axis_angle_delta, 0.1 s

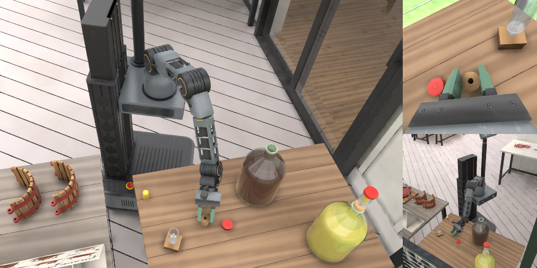R 316 -563 764, -1 -83 -56, -100 1 0, 35. Base. Camera 231 -1204 2057, 2 63 -78, 99 7 9

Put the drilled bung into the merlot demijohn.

position: 0.0 0.0 0.4; gripper: 0.0
base: 0.0 0.0 0.0
